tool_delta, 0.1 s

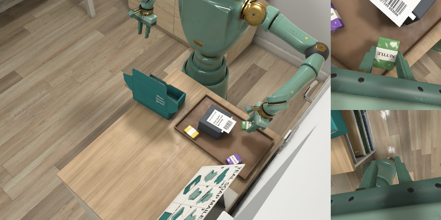R -92 1082 1177, -13 98 -16, -77 0 63, 36. L 404 1176 691, -29 96 3, 16 1 99, 41. Base. Camera 2061, 2 84 55, 100 -2 0

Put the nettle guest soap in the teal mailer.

R500500500 L518505473502500491492 B500500500
